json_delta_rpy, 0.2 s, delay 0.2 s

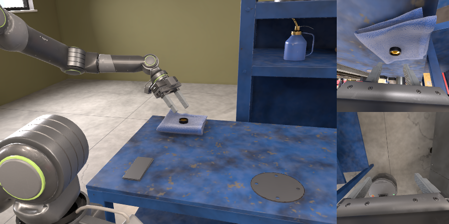R 641 -234 114, 0 0 -100, 0 -100 0, 110. L 551 588 81, 64 -29 -71, 42 91 0, 54. Camera 830 -433 453, -29 89 -35, 96 29 -4

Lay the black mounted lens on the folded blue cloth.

{"right": {"position": {"x": -0.4, "y": 0.0, "z": 0.2}}, "left": {"position": {"x": -14.0, "y": -7.0, "z": 19.1}, "grip": 0.50}}
